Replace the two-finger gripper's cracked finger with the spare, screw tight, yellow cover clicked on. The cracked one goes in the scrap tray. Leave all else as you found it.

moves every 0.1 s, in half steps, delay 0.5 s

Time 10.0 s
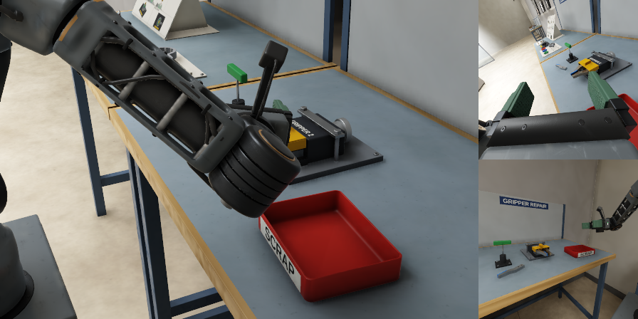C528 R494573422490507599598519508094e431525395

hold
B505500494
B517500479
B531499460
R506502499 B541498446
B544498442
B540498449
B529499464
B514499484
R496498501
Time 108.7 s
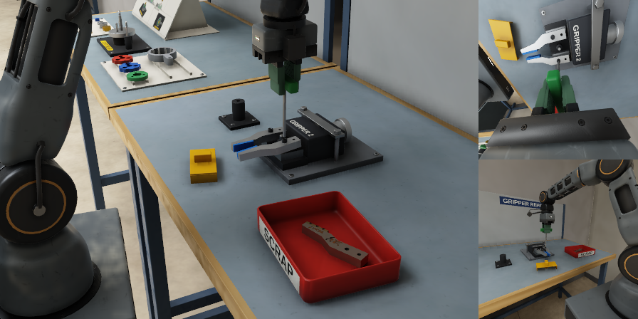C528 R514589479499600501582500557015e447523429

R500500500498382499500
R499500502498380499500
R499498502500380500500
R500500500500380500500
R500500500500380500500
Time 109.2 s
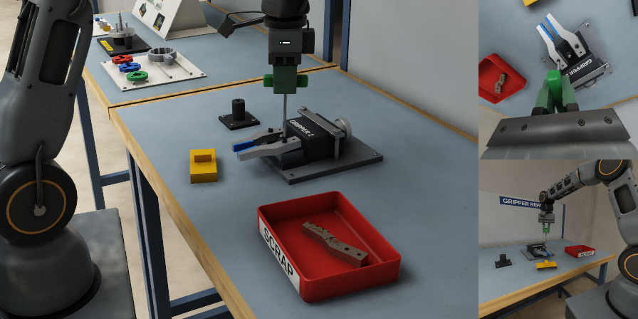C528 R514589479499600500474500597015e447523430

R498500499498380499500
R497500501498382499500
R498498499500380500500
R500498500500380500500
R500500500500380500500
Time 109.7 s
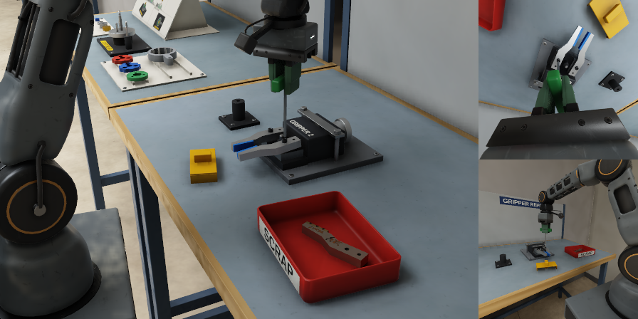C528 R514589479500600500405500530015e447523430

R498502499500382500500
R498502499500388500500
R500504500501422498500
R500508500501464498500
R500510500500510500500
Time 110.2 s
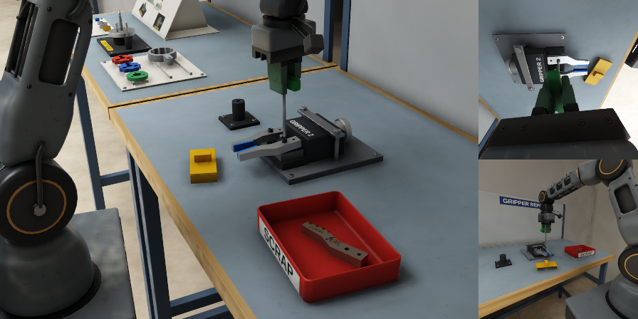C528 R514589479500600500431500428015e447523430

R500510500500540500500
R502508501500534500500
hold
hold
hold
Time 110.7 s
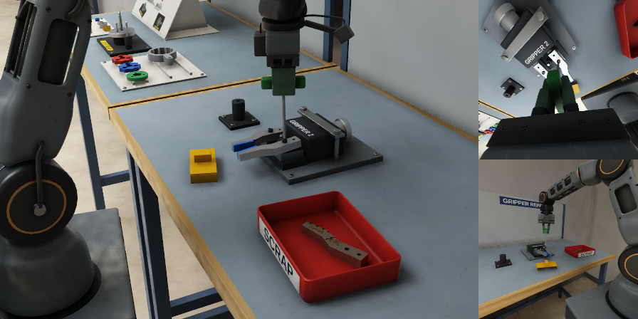C528 R513591479501600500488500401015e446523429

R500504500500550500500
R502504501500600500500
R502504501500618500500
R502504501502618501500
R502504501502620501500
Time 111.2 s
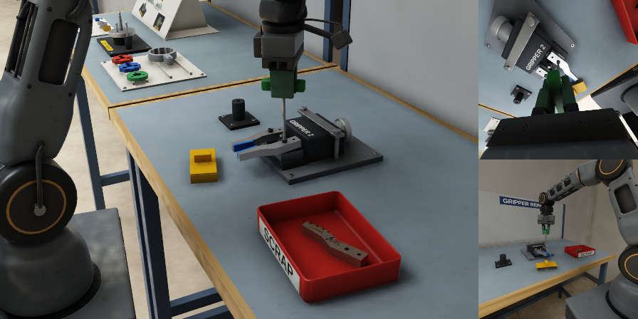C528 R514591479500600500474500404015e447523430

R502504501500620500500
R502504501500620500500
R503504499500620500500
R503504499502620501500
R503504499500620500500
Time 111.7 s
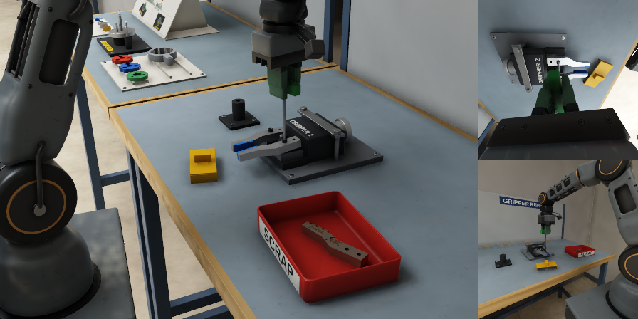C528 R514591479500600500408500461015e447523430

R501504498500620500500
R501504498500620500500
R501504498500620500500
R501504498500620500500
R501504498500620500500
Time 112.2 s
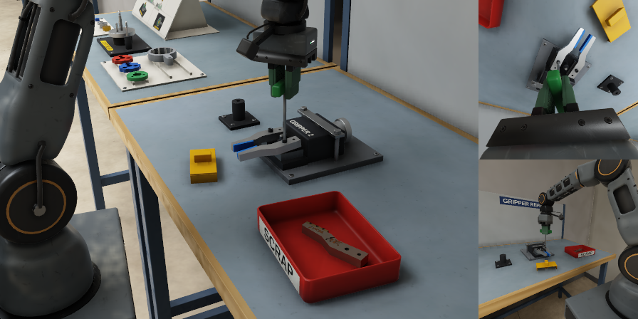C528 R514591479499600499432500573015e448523430

R501504498500620500500
R501504498500622500500
R501504498500620500500
R501504498500620500500
R500504500500618500500
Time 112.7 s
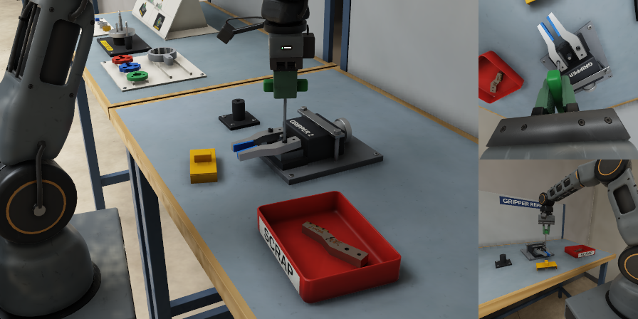C528 R514591479499600500524500597015e447523430

R500504500500620500500
R500504500500618500500
R500504500500606500500
R500502500500586500500
R500496500500552500500
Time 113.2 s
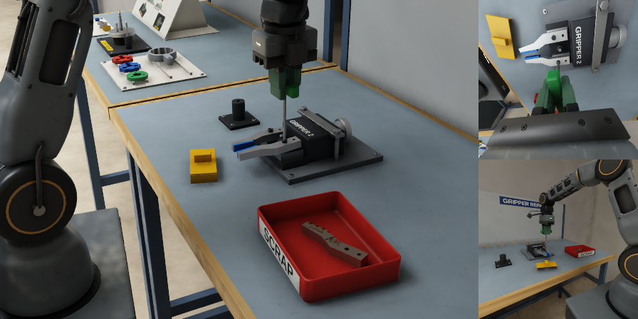C528 R514591479499600501598501521015e447523429

R500490500500512500500
R501486498500454500500
R501490498501406498500
R501496498500384500500
R500498500500380500500
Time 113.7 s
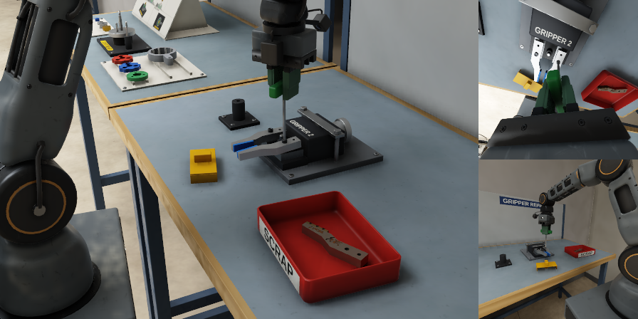C528 R514592479500600501575500434015e447523429

R502500501500382500500
R503500499498382499500
R501500498498380499500
R500500500500380500500
R500500500500380500500
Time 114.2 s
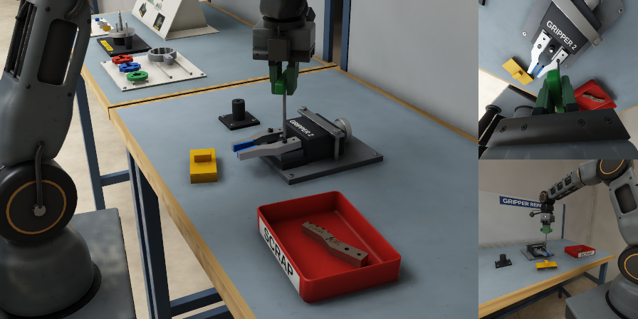C528 R514589478500600501600501494015e447523429

R502500501500382500500
R499500502500380500500
R499500502498380499500
R500500500498380499500
R500500500500380500500
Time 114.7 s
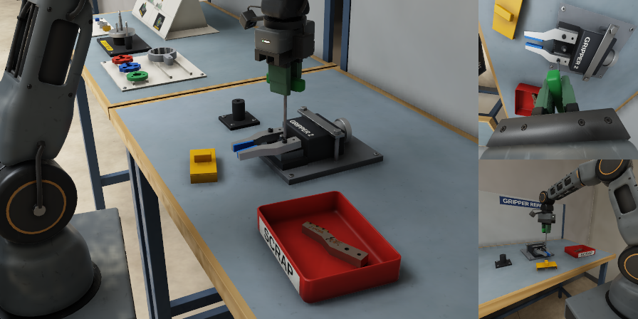C528 R514589478499600500550500587015e447523429

R500500500500380500500
R499498502498382499500
R499498502498382499500
R500500500500380500500
R498500499500380500500
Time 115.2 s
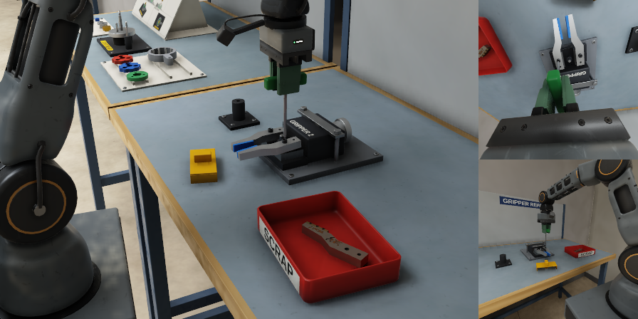C528 R514590479499600500444500583015e447523430

R498500499500382500500
R498500499500382500500
R500500500500380500500
R500500500499380497500
R500502500499386497500
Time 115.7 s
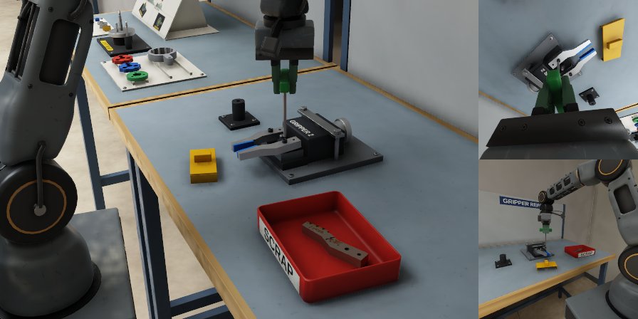C528 R514589479500600500403500475015e447523430

R500506500500422500500
R500508500500464500500
R500510500500510500500
R500508500500540500500
R500508500500534500500
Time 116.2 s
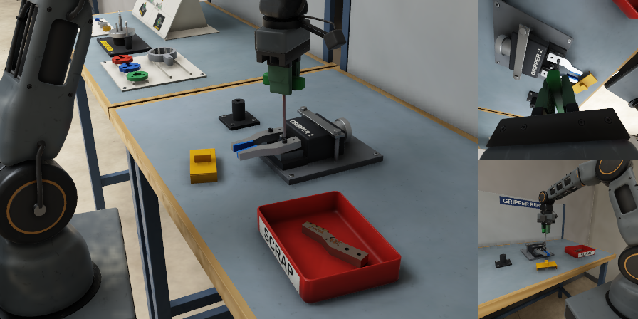C528 R514590479501600500478500403015e446523429

hold
hold
hold
R502504501502550501500
R502504501502598501500
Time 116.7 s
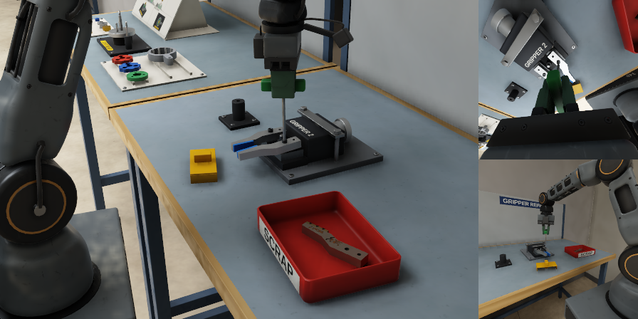C528 R514592479501600500474500403015e447523430

R502504501502618501500
R502504501500620500500
R502504501500620500500
R502504501500620500500
R503504499502620501500
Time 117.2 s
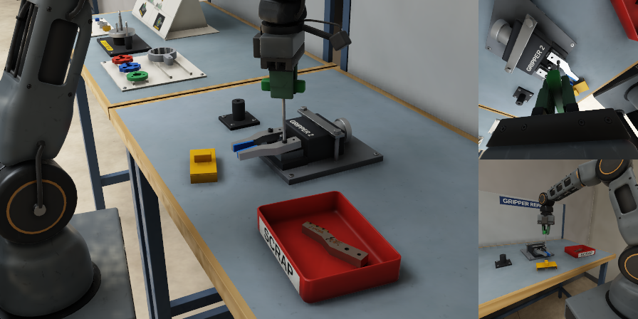C528 R514592479501600500451500413015e447523430

R503504499502620501500
R503504499500620500500
R502504501500618500500
R501504498500620500500
R501504498500620500500
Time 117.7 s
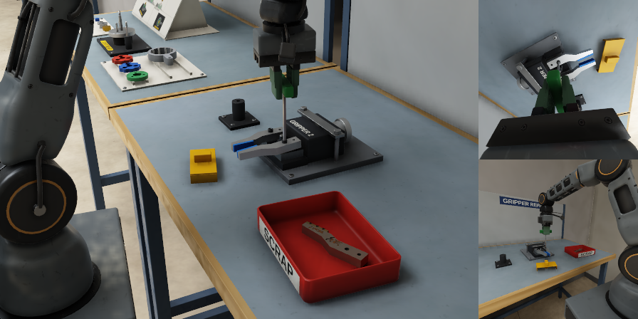C528 R514592479500600499400500505015e447523430

R501504498500620500500
R501504498500620500500
R501504498500620500500
R501504498500622500500
R501504498500620500500
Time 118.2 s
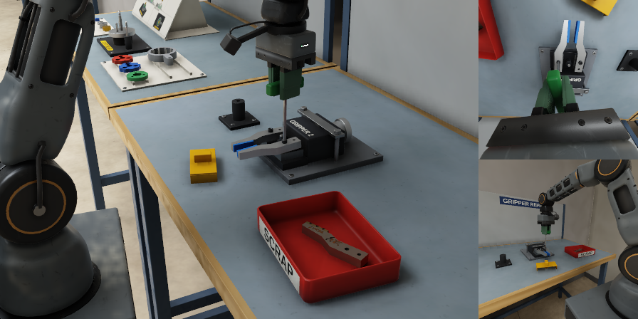C528 R514592479499600500459500591015e448523430

R501504498500620500500
R501504498500620500500
R500504500500620500500
R500504500500620500500
R500504500500618500500
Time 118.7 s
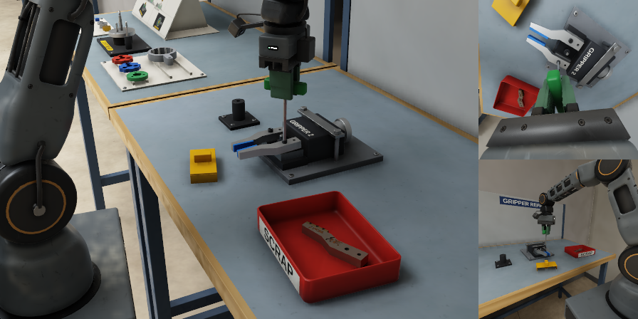C528 R514592479499600500572500570015e447523430

R500504500500606500500
R500502500500588500500
R500496500500552500500
R500490500500512500500
R501486498501454498500
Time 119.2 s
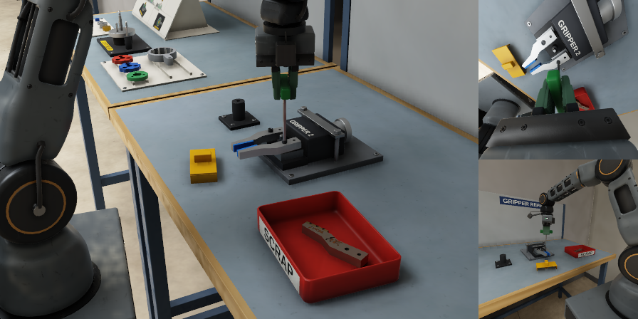C528 R514592479500600501597501477015e447523429

R501490498501406498500
R501496498500384500500
R500498500498382499500
R500500500498380499500
R502500501500380500500
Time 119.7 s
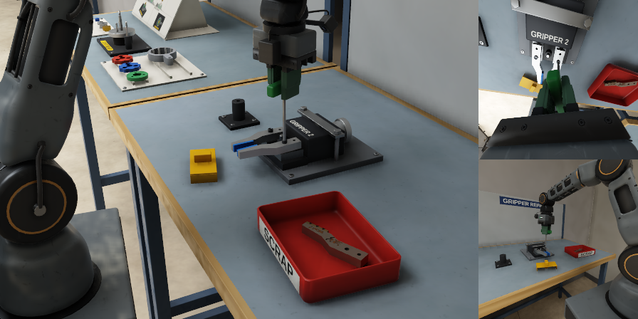C528 R514591479500600501577500436015e447523429

R502500501500380500500
R503500499498380499500
R500500500498380499500
R500500500500382500500
R500500500500382500500
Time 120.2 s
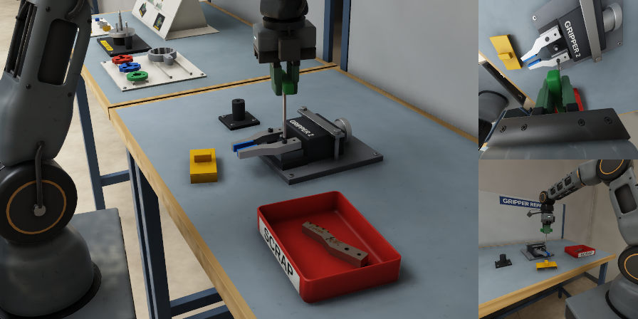C528 R514590479500600501588500547015e447523429

R500498500498382499500
R499500502498380499500
R499500502500380500500
R500500500500380500500
R500500500498380499500
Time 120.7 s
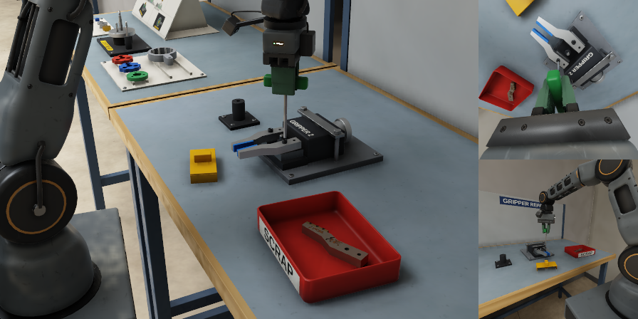C528 R514590479499600500508500600015e447523429

R500500500498380499500
R499500502498380499500
R500500500500380500500
R498500499500380500500
R498498499500380500500
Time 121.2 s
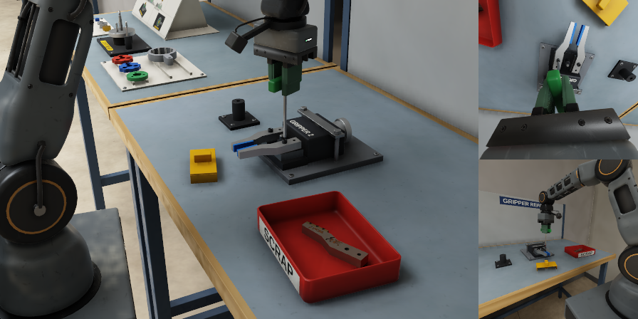C528 R514590479500600500414500551015e447523430

R498498499498380499500
R500500500498382499500
R500504500500388500500
R500506500500422500500
R500508500500466500500
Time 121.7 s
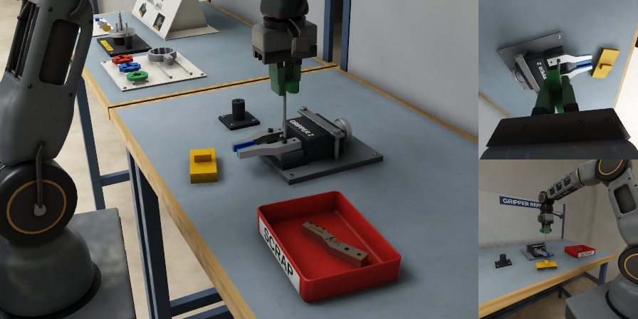C528 R514590479500600500424500435015e447523430

R500508500500510500500
R500510500500540500500
R500506500500532500500
R500504500500512500500
hold
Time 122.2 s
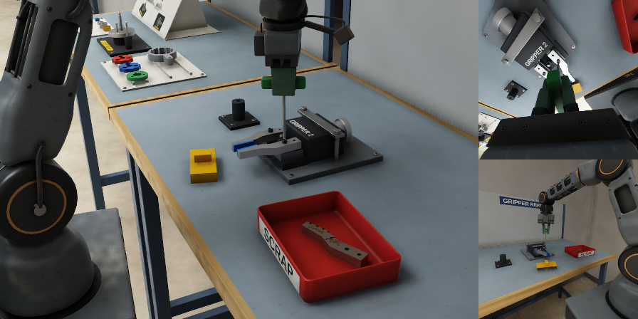C528 R514591479500600500492500400015e447523430

hold
R500504500502544501500
R500504500502586501500
R502504501500602500500
R502504501500602500500
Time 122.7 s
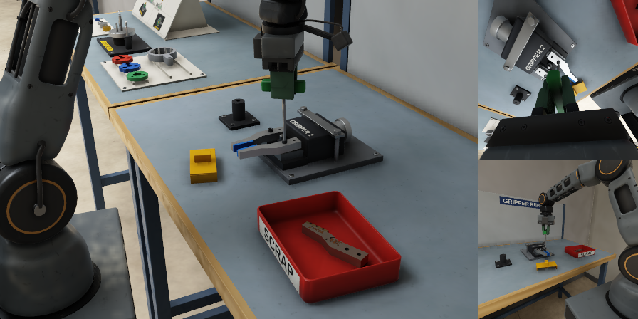C528 R514592479501600500474500403015e447523430

R502504501500592500500
R502502501500576500500
R502496501500546500500
R500490500500510500500
R500486500501460498500
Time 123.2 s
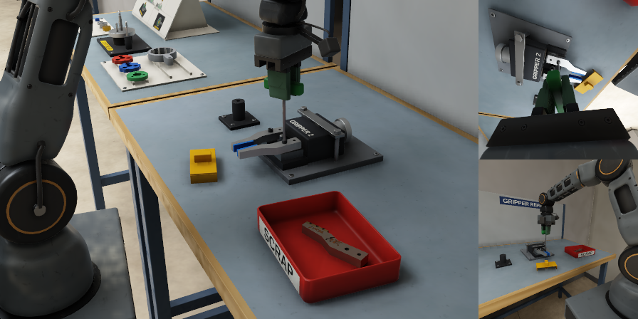C528 R514592479500600499424500434015e447523430

R500490500501418498500
R498496499500400500500
R498498499500398500500
R500500500500396500500
R501502498500402500500
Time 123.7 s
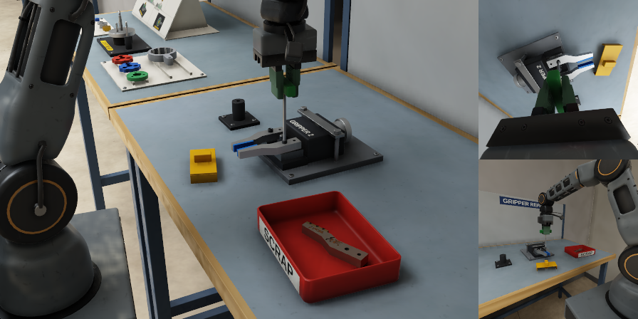C528 R514591479500600499405500469015e447523430

R501506498500432500500
R500508500500470500500
R500510500500512500500
R500510500500540500500
R500506500500532500500
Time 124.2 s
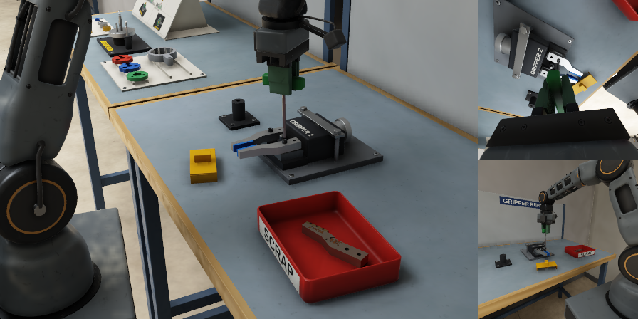C528 R514590479500600500468500405015e447523429

R500504500500512500500
hold
hold
R500504500500548500500
R502504501500594500500
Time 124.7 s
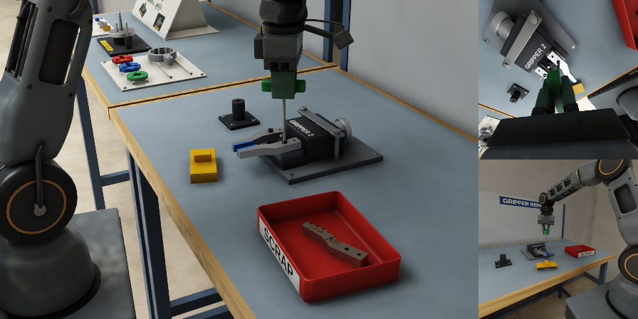C528 R514592479500600500472500404015e447523430

R502504501500612500500
R502504501500612500500
R502504501500614500500
R502504501502614501500
R502504501502614501500
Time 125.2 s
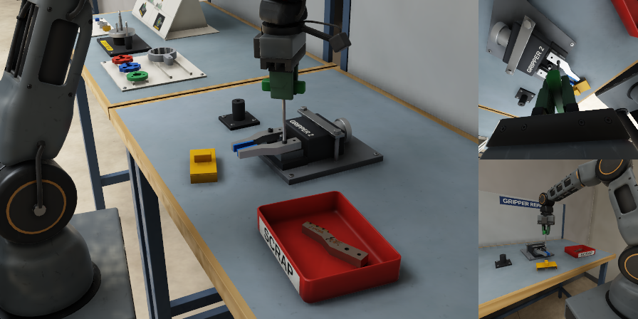C528 R514592479501600500448500414015e447523430

R502504501500614500500
R502502501500614500500
R503502499500614500500
R501502498503614499500
R501502498501612498500
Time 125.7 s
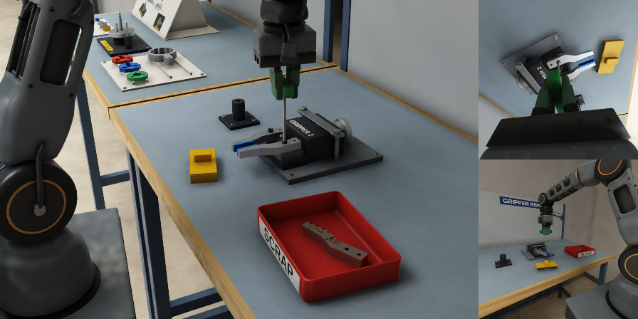C528 R514592479500600499401500512015e447523430

R501502498500614500500
R503502499500614500500
R501502498500614500500
R501502498500612500500
R501502498500612500500
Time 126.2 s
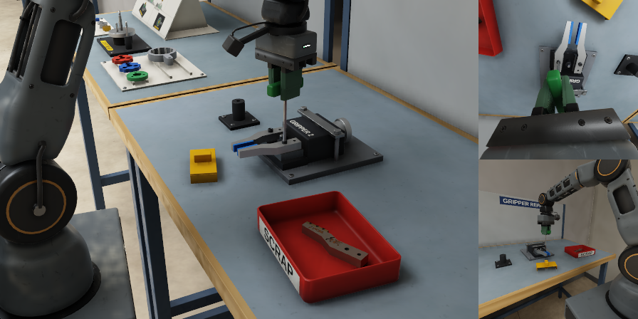C528 R514592479499600500462500593015e447523430

R501502498500612500500
R500502500500598500500
R500502500500588500500
R501502498500582500500
R501502498500580500500
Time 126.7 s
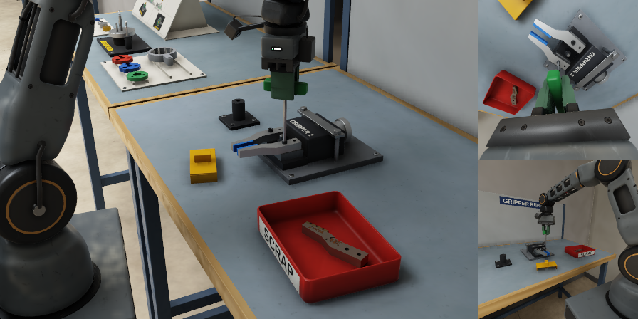C528 R514592479499600500562500579015e448523430

R499502497500572500500
R499502497501562498500
R501502498502540501500
R501502498502518501500
hold
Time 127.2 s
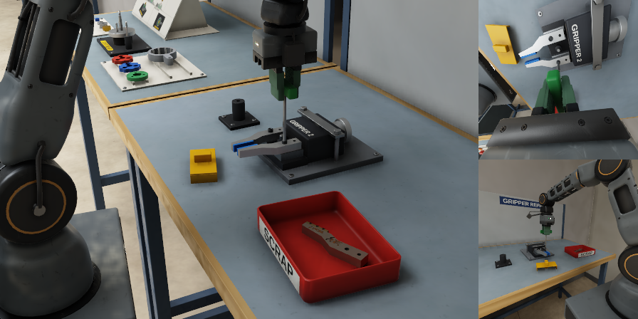C528 R514592479499600500599501511015e447523430

hold
R501502498500496500500
R500500500500486500500
R500496500500488500500
R500490500500492500500
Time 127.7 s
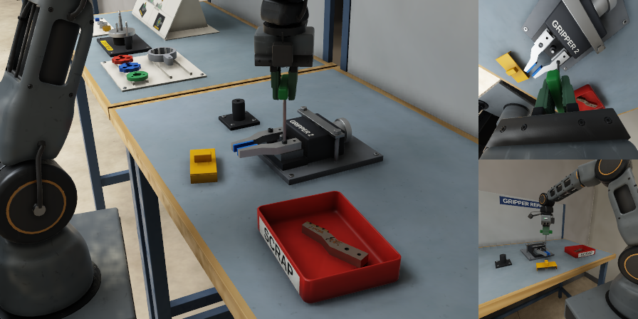C528 R514592479500600500599500485015e447523430

R496482509500480500500
R492478520500460500500
R486482535500434500500
R481488546500416500500
R481494553500404500500
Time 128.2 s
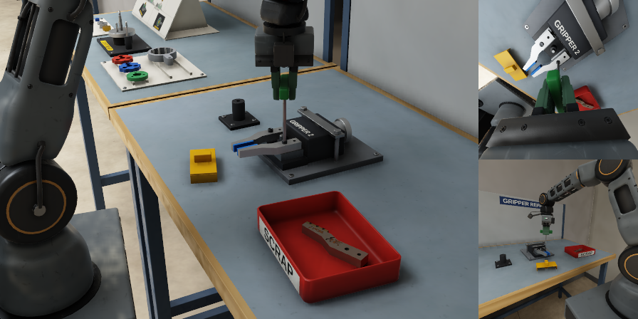C528 R514591479500600500600500492015e447523429

R481498553500400500500
R481500553500400500500
R479500552500400500500
R481500553500400500500
R481502553500400500500
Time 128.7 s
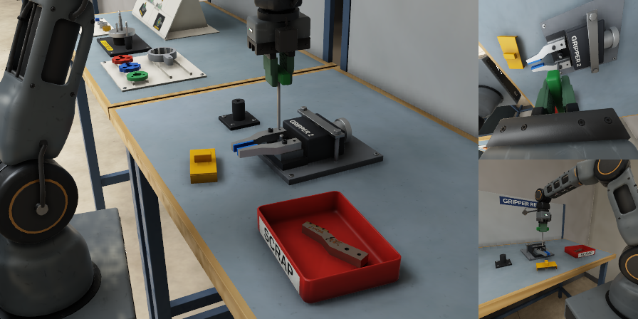C528 R510587487500600500589500545015e447524433

R480502554500400500500
R478502554500400500500
R479502552500400500500
R481502553500400500500
R481504553500400500500
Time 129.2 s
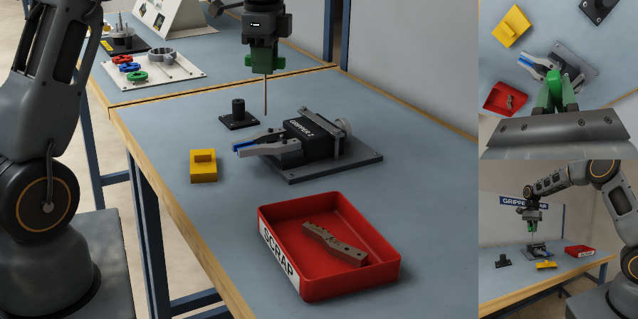C528 R504587503499600500506500600015e448527440

R481504553500398500500
R479504552500398500500
R481504553500402500500
R481506551500404500500
R483508547500412500500
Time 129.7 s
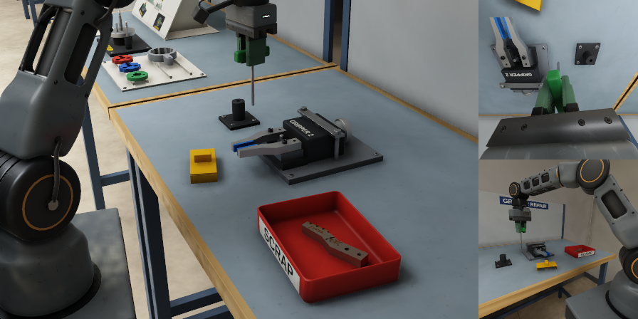C528 R499588517500600499423500564015e450532449

R486510535500432500500
R490510524500452500500
R495506511503476499500
R498502504503492499500
hold
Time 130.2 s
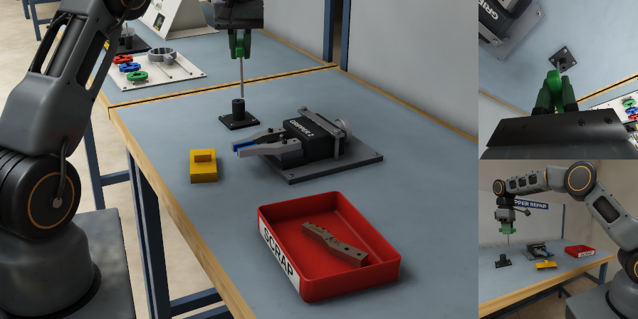C528 R494589530500600499401500487015e451539459

hold
hold
hold
hold
R500504500
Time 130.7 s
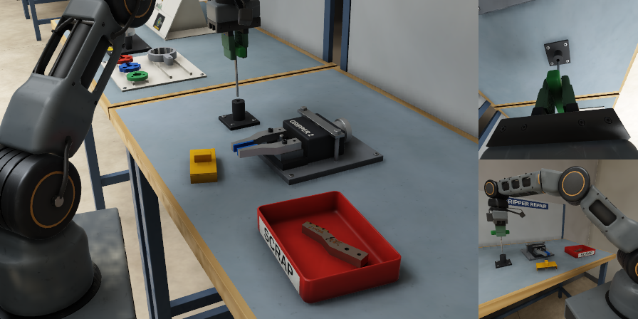C528 R492591535500600500409500458015e450541461

R503508499497500501500
R503510499
R500510500
R498512499
R500514500
R502526501
R500538500
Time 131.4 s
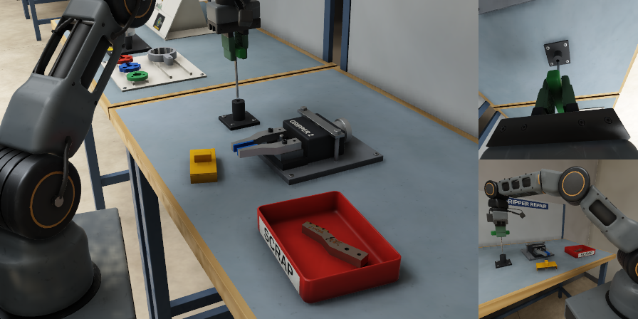C528 R493592534500600499409500458015e451542461

R500542500
R500538500
R500524500
hold
hold
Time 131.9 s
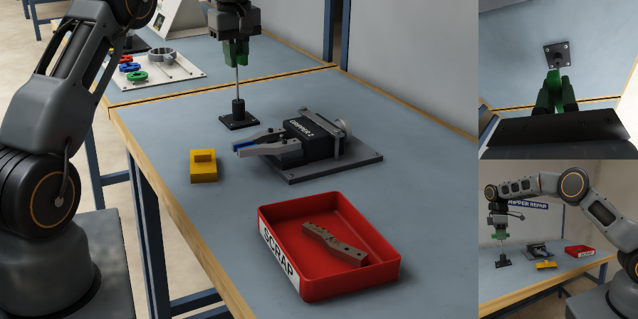C528 R492598535500600499409499458015e451542461

R500500500500500500522
hold
hold
hold
hold
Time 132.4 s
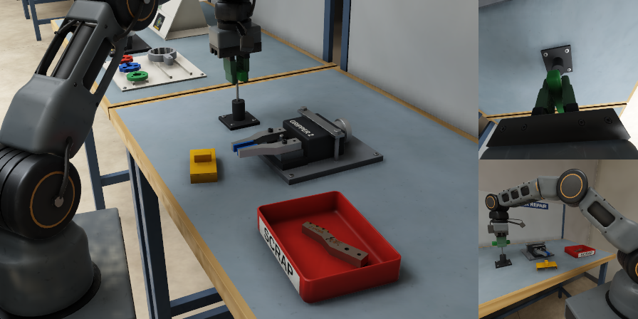C528 R492604534500600499409500458015e451542462

hold
hold
hold
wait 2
R500476500
R499454497
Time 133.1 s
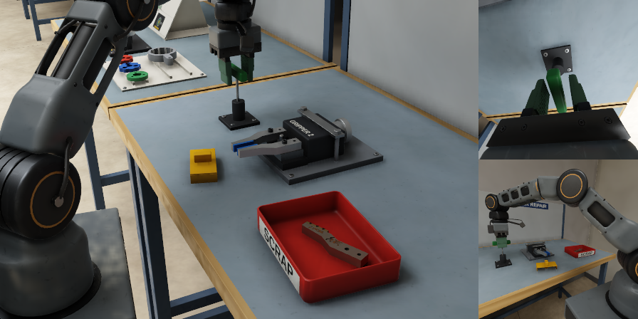C528 R492604535500600499409499458037e451542462

R496440490498496499500
R494444478493488497500
R483464452485470490500
R474490425476454484500
R469514407472444478500
R468532405472440473500
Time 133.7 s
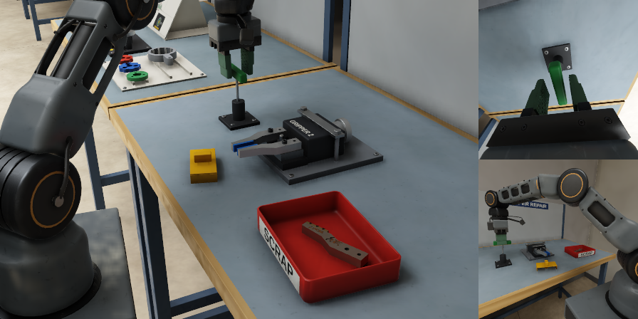C528 R492596534500600498410499457037e450541461

R466540402473438470500
R466542402477436467500
R467544407482438465500
R467544411486440464500
R469542418492444467500
